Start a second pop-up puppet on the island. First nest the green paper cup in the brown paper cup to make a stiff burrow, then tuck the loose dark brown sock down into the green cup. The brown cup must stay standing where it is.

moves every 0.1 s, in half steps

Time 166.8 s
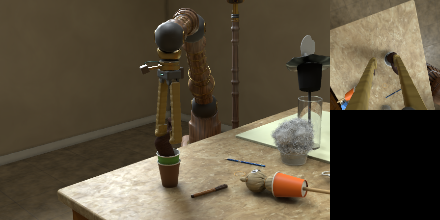C515 R498621610495600499448498586070

R500492500
R500500500497500499500
R500508500
R500512500
R499512498
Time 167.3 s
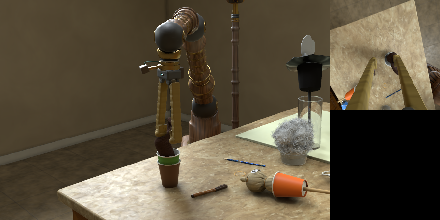C515 R498621610495600498448499586070

R499508498
R499502498
R499496498
R500494500
R500498500
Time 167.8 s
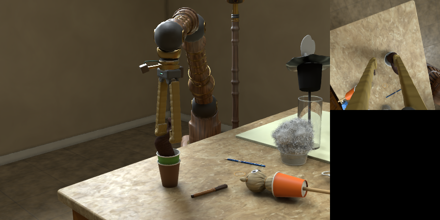C515 R498620609495600498448499586070

R500506500
R500512500
R500512500
R499508498
R499502498
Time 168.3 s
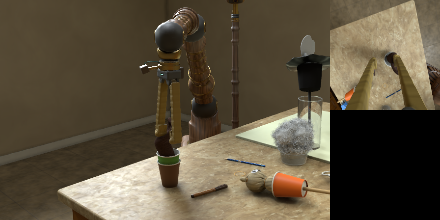C515 R498621610495600499448499586070

R499496498
R500494500
R500498500
R500506500
R500512500
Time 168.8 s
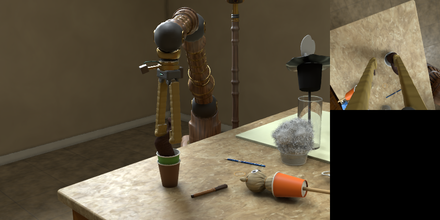C515 R498621610495600498448499586070

R500512500
R501508497
R501502497
R500496500
R500494500
